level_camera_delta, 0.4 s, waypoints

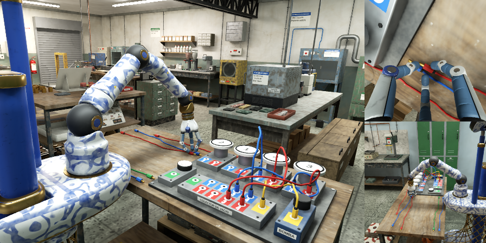R 61 469 1209, 16 98 -12, -81 19 56, 28, tips 0 -22 147, 19 11 147, -19 11 147. Base. Camera 1363, 1 26 96, 100 -3 0

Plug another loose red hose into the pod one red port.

R500510502495502492499t500500500i500500500m500500500 B500500500
